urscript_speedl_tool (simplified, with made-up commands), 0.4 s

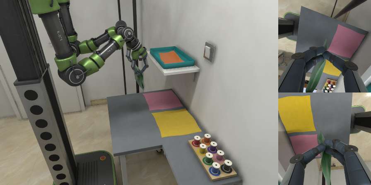R -9 445 1018, 0 100 0, -98 0 -18, 0, tips 0 -7 142, 12 8 145, -12 8 145. L -51 445 1217, 0 100 0, 91 0 42, 0, tips 0 5 143, 12 -7 145, -12 -8 145. Base. Camera 777, -2 50 87, 100 3 0

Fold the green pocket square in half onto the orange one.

right: speedl(in_tool([-0.052, -0.050, -0.146, 0.00, 0.00, -0.04]), a=5)
right: rq_move(255)
right: set_thumb([0.000, 0.000, 0.000])
right: set_index([0.000, 0.000, 0.000])
right: set_middle([0.000, 0.000, 0.000])
left: speedl(in_tool([0.040, 0.060, -0.145, 0.00, 0.02, -0.05]), a=5)
left: rq_move(255)
left: set_thumb([0.000, 0.000, 0.000])
left: set_index([0.000, 0.000, 0.000])
left: set_middle([0.000, 0.000, 0.000])
set_base([0.000, 0.000, 0.000])
